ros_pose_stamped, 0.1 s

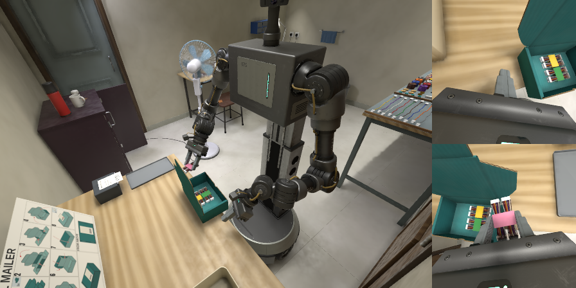R 441 -112 927, 62 15 -77, 24 -97 0, 45. L 459 207 885, 63 -30 -72, -43 -90 0, 0. Base. Camera 690 582 1584, -41 -69 -60, -83 56 -8
right_pose: {position: {x: 0.4414, y: -0.1124, z: 0.9274}, orientation: {x: -0.935, y: -0.113, z: -0.334, w: 0.040}}
right_gripper: {position: 0.0453}
left_pose: {position: {x: 0.4590, y: 0.2066, z: 0.8847}, orientation: {x: 0.904, y: -0.203, z: 0.367, w: 0.081}}
left_gripper: {position: 0.0000}
base: {forward: 0.0000, left: 0.0000, turn_left: 0.000}

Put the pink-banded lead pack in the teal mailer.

right_pose: {position: {x: 0.4425, y: -0.0527, z: 0.9208}, orientation: {x: -0.936, y: -0.113, z: -0.331, w: 0.041}}
right_gripper: {position: 0.0423}
left_pose: {position: {x: 0.4602, y: 0.2064, z: 0.8839}, orientation: {x: 0.905, y: -0.202, z: 0.366, w: 0.082}}
left_gripper: {position: 0.0001}
